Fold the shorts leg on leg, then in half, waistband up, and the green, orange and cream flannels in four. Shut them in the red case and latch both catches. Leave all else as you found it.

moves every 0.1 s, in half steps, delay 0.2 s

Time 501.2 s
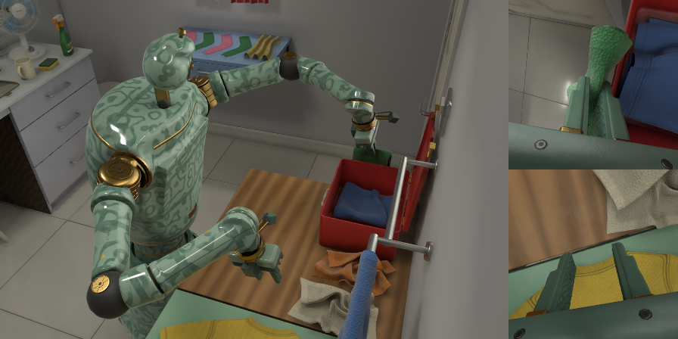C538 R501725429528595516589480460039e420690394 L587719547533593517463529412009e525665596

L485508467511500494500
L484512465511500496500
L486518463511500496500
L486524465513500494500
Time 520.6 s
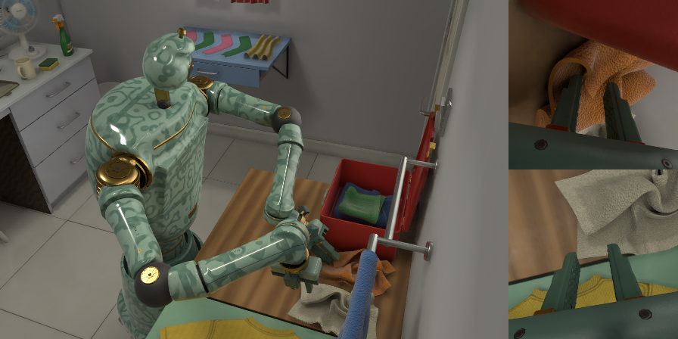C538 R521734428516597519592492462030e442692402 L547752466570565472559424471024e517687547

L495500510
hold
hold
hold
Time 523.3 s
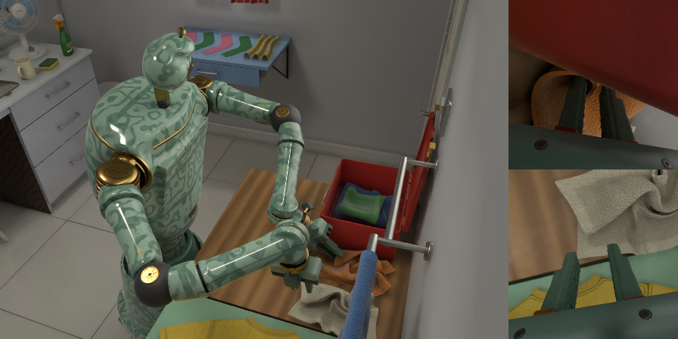C538 R521734428516597519592492462030e442692402 L551751469573565479556426463016e517684546

L496502501500500500497
L497502503
L497502503500500500495
L497502503
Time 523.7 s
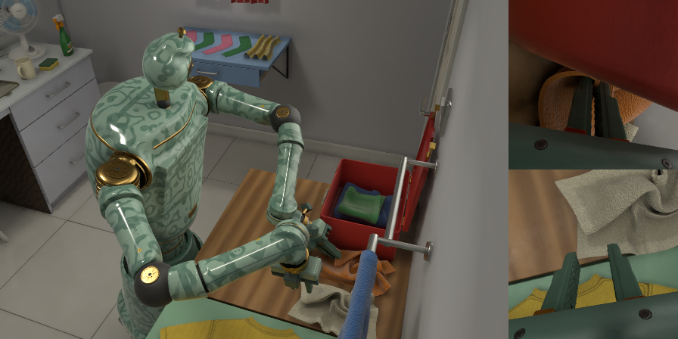C538 R521734428516597519592492462030e442692402 L551752470573565479556426463006e517685546

L496502501
hold
hold
hold
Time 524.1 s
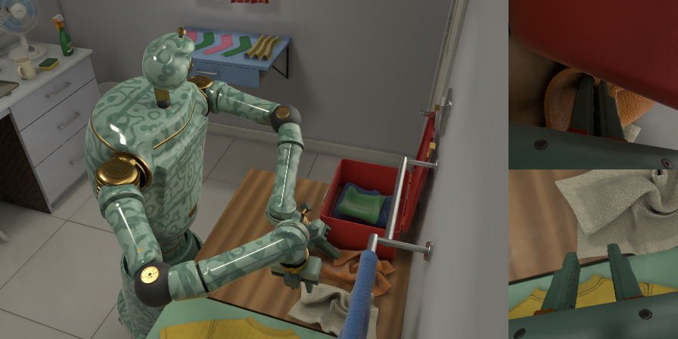C538 R521734428516597519592492462030e442692402 L550753470573565479556426463003e517685546

L495490504
L489482506
L484474508
L480470509
L482472508
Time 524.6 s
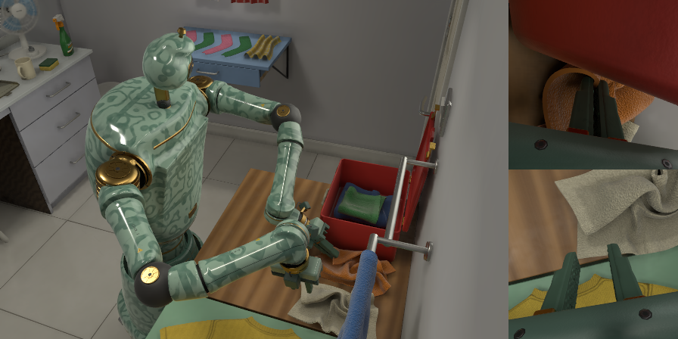C538 R521734428516597519592492462030e442692402 L549751470573565478556426463003e517683547

L487480504
L492490503
hold
hold
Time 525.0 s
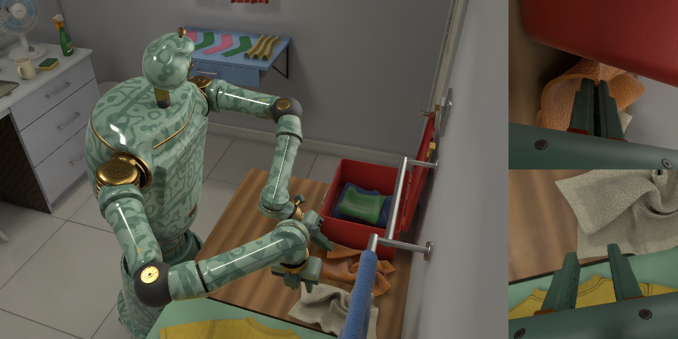C538 R521734428516597519592492462030e442692402 L545746472573565479556426463003e518679548

L500498500
L498496501
L498488501501502502500
L496478499503502503500
L493462498504502507500
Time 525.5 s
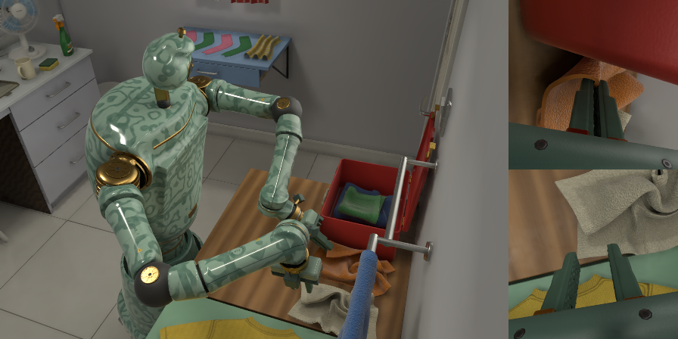C538 R521734428516597519592492462030e442692402 L545745472573565479556426463003e518678548

L489446497505504509500e501460508
L487436500505504509500e499452511
L487430500505504509500e498452513
L488428502505504509500e496452514
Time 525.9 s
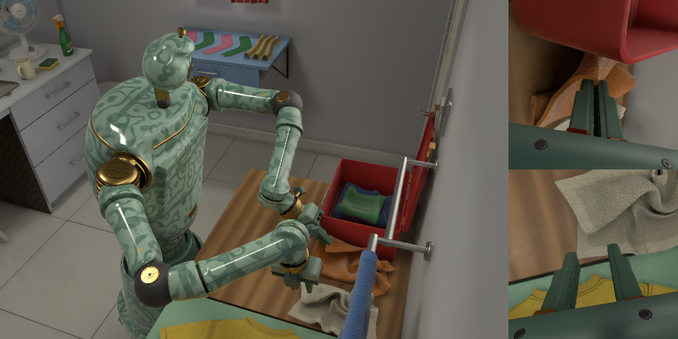C538 R521734428516597519592492462030e442692402 L543738472569569479558430460003e518672549

L489430504505504509500
L489432504507508508500
L487432504509514508500
L485428505508516506500
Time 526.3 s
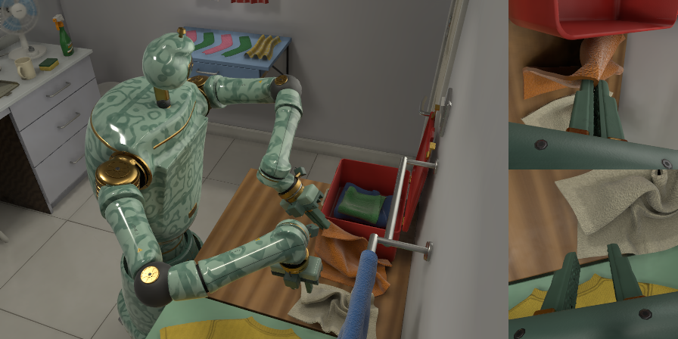C538 R521734428516597519592492462030e442692402 L540722472563575479562435455003e517662552

L485426507508514506500
L485428507510514505500
L483430506511514507500
L484434508510514505500
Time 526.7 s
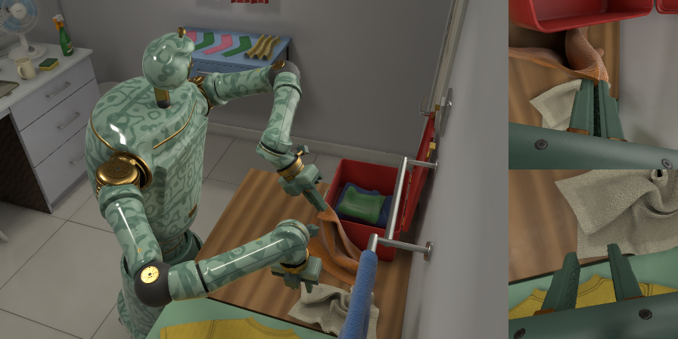C538 R521734428516597519592492462030e442692402 L537706473557579478559442444003e516653556

L484440508510516505500
L482446510511522503500
L484450514514528498500
L483450518516532497500
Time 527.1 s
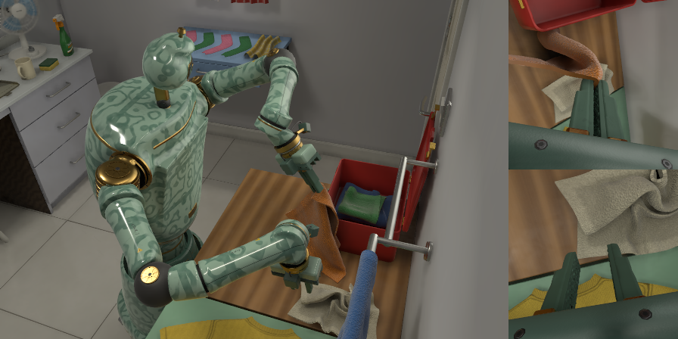C538 R521734428516597519592492462030e442692402 L533692474551583478554449433003e513645559

L484450522516532497500
L485454526515530495500
L486456528515530495500
L487458530514530498500
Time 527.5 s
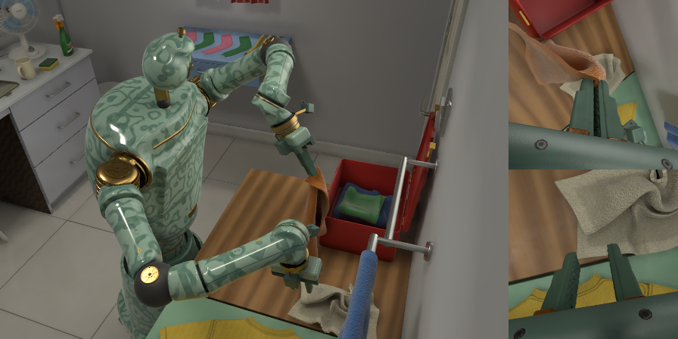C538 R521734428516597519592492462030e442692402 L530681478547585476536457417003e511638564

L487462530514528498500
L489468529514528498500
L488472527514528498500
L489478523514526498500
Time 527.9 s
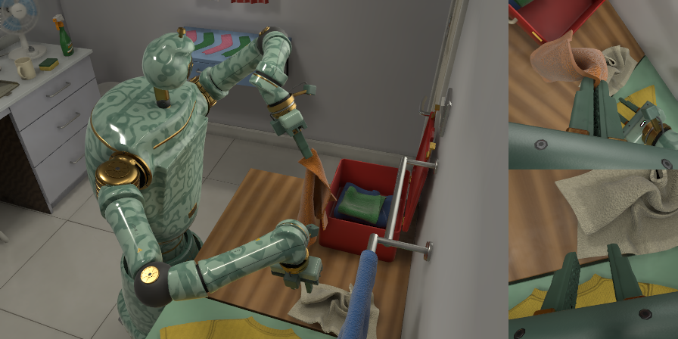C538 R521734428516597519592492462030e442692402 L527672485544586475514466407003e509633570

L492486520511524496500
L493492517511528494500
L492494515513532494500
L494496513512532492500
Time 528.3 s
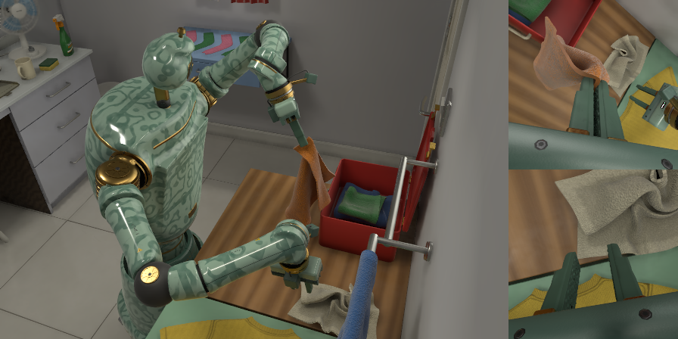C538 R521734428516597519592492462030e442692402 L525667490541588475494475403003e507630575

L494496513510532492500
L494496513510532492500
L494496515510532492500
L494496513510530492500
